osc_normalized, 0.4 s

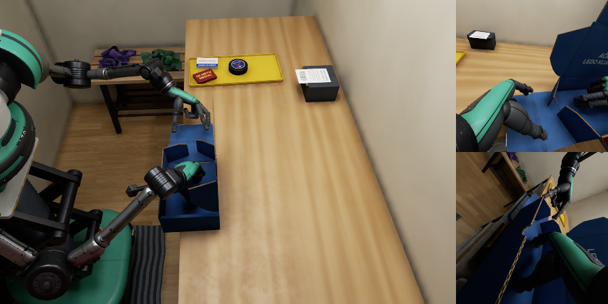R 565 -60 882, 38 -2 -92, 4 100 0, 90, tips 15 -6 125, 23 100 125, 6 99 126, -9 40 64, -22 40 57. L 553 157 914, 4 -71 -70, -100 -9 3, 90, tips 15 4 125, 23 -100 126, 6 -101 125, -10 -40 66, -22 -39 59. Base. Camera 634 -651 1775, 3 63 -78, 100 -5 0

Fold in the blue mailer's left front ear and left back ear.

[0.011, -0.203, 0.002, 0.003, -0.001, -0.053, -0.91, 0.001, -0.007, -0.001, 0.009, 0.003, -0.002, 0.000, 0.000, 0.000, 0.000, 0.000, 0.000, 0.000, 0.006, 0.001, 0.007, -0.036, -0.012, 0.000, 0.000, 0.000, -0.76, 0.000, 0.062, -0.019, -0.001, -0.010, -0.010, 0.000, -0.010, -0.005, 0.000, 0.001, 0.008, 0.000, 0.000, 0.000, 0.000, 0.000, 0.000]
